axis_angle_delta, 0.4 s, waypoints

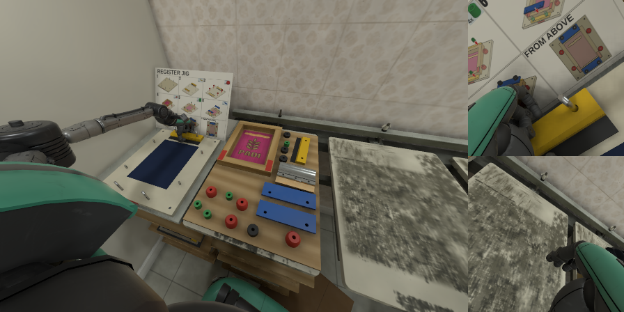R 451 -325 959, 1 0 -100, 100 0 1, 96, tips 15 -12 123, 21 106 124, 4 106 125, -13 107 122, -28 104 102. L 528 589 817, -3 -1 -100, -99 -16 3, 30, tips 15 -15 107, 16 -78 107, 6 -43 69, -10 -41 61, -22 -40 55. Base. Head 30 38. Camera 119 71 1287, 60 38 -71, 50 -87 -4

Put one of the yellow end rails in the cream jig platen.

right position: 0.0 0.0 0.0; thumb: 0.0 0.0 0.0
left position: 0.0 0.1 3.5; thumb: 0.1 0.0 -0.1; index: 0.0 0.1 0.0; middle: 0.0 -0.1 0.5; ring: 0.0 0.1 0.4; little: 0.0 0.0 0.2
base: 0.0 0.0 0.0
